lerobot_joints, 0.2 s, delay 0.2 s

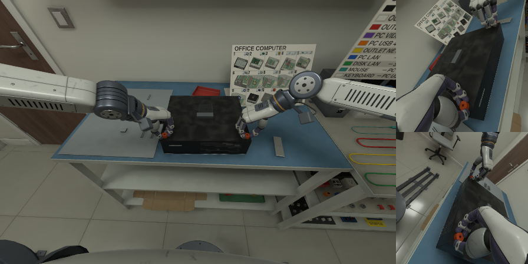R joints 103 54 -106 106 121 -54 -45, 490 -150 110, 0 0 -100, 7 100 0, 11, tips 15 33 124, 23 60 125, 6 58 125, -10 43 56, -22 42 51. L joints 133 50 -140 128 76 -32 45, 470 152 108, -1 -1 -100, -79 62 0, 11, tips 13 -33 124, 23 -58 125, 6 -59 125, -10 -43 56, -22 -42 51. Torso joints 600. Base. Head 4 48. Camera 130 6 510, 67 5 -74, 7 -100 0
{"right_j1.pos": 103.4, "right_j2.pos": 54.0, "right_j3.pos": -106.4, "right_j4.pos": 106.3, "right_j5.pos": 121.5, "right_j6.pos": -53.9, "right_j7.pos": -45.4, "right_grip.pos": 11, "right_thumb_x.pos": 15.2, "right_thumb_y.pos": 33.4, "right_thumb_z.pos": 124.2, "right_index_x.pos": 23.5, "right_index_y.pos": 59.6, "right_index_z.pos": 124.9, "right_middle_x.pos": 5.5, "right_middle_y.pos": 58.4, "right_middle_z.pos": 125.1, "right_ring_x.pos": -9.9, "right_ring_y.pos": 43.4, "right_ring_z.pos": 55.8, "right_little_x.pos": -22.0, "right_little_y.pos": 41.9, "right_little_z.pos": 50.8, "left_j1.pos": 132.6, "left_j2.pos": 49.7, "left_j3.pos": -140.2, "left_j4.pos": 127.5, "left_j5.pos": 75.6, "left_j6.pos": -31.7, "left_j7.pos": 44.6, "left_grip.pos": 11, "left_thumb_x.pos": 12.5, "left_thumb_y.pos": -32.5, "left_thumb_z.pos": 123.8, "left_index_x.pos": 23.5, "left_index_y.pos": -57.5, "left_index_z.pos": 125.5, "left_middle_x.pos": 5.8, "left_middle_y.pos": -59.1, "left_middle_z.pos": 124.6, "left_ring_x.pos": -9.7, "left_ring_y.pos": -42.8, "left_ring_z.pos": 56.0, "left_little_x.pos": -22.0, "left_little_y.pos": -41.7, "left_little_z.pos": 51.1, "t1.pos": 600.1, "forward.pos": 0.0, "left.pos": 0.0, "turn_left.pos": 0.0, "pan.pos": 4.1, "tilt.pos": 48.0}

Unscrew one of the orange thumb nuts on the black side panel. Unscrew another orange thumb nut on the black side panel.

{"right_j1.pos": 96.5, "right_j2.pos": 42.0, "right_j3.pos": -98.8, "right_j4.pos": 88.9, "right_j5.pos": 132.1, "right_j6.pos": -83.0, "right_j7.pos": -87.4, "right_grip.pos": 0, "right_thumb_x.pos": 16.2, "right_thumb_y.pos": 47.1, "right_thumb_z.pos": 120.1, "right_index_x.pos": 22.9, "right_index_y.pos": 52.8, "right_index_z.pos": 122.5, "right_middle_x.pos": 6.3, "right_middle_y.pos": 52.2, "right_middle_z.pos": 122.9, "right_ring_x.pos": -10.0, "right_ring_y.pos": 43.6, "right_ring_z.pos": 55.6, "right_little_x.pos": -21.6, "right_little_y.pos": 41.9, "right_little_z.pos": 51.0, "left_j1.pos": 120.7, "left_j2.pos": 43.0, "left_j3.pos": -123.3, "left_j4.pos": 132.3, "left_j5.pos": 59.9, "left_j6.pos": -70.2, "left_j7.pos": 101.7, "left_grip.pos": 0, "left_thumb_x.pos": 18.4, "left_thumb_y.pos": -45.7, "left_thumb_z.pos": 119.8, "left_index_x.pos": 22.5, "left_index_y.pos": -49.6, "left_index_z.pos": 122.5, "left_middle_x.pos": 5.8, "left_middle_y.pos": -54.4, "left_middle_z.pos": 122.7, "left_ring_x.pos": -9.8, "left_ring_y.pos": -43.0, "left_ring_z.pos": 55.8, "left_little_x.pos": -21.5, "left_little_y.pos": -41.2, "left_little_z.pos": 51.7, "t1.pos": 599.8, "forward.pos": 0.0, "left.pos": -0.1, "turn_left.pos": 0.0, "pan.pos": 4.1, "tilt.pos": 48.0}
